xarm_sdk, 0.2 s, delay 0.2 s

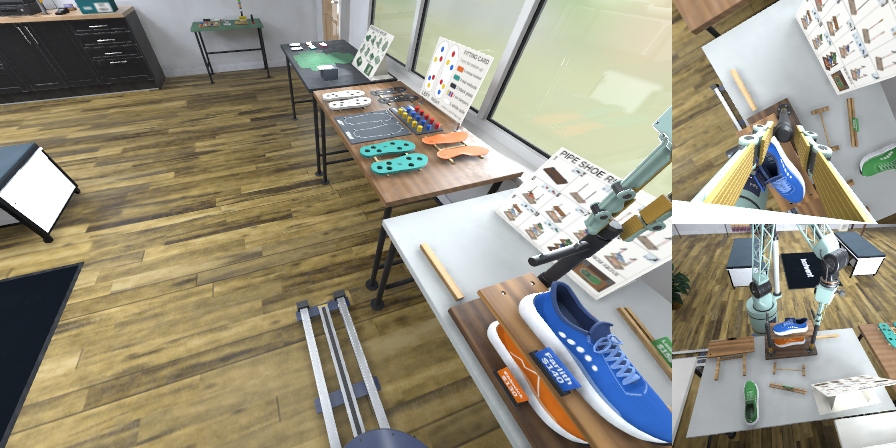R 611 29 385, 0 0 -100, 32 -95 0, 43. Base. Head 37 48. Camera 43 258 731, 53 41 -74, 61 -80 0
arm.set_servo_cartesian([611.1, 29.4, 384.6, -179.8, -0.1, 18.9])
arm.set_gripper_position(208)
base.move(0.0, 0.0, 0.0)
head.move(37.3, 47.9)

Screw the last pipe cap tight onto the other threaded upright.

arm.set_servo_cartesian([610.5, 28.9, 384.6, -179.8, -0.2, 57.3])
base.move(0.0, 0.1, 0.0)
head.move(37.2, 47.9)
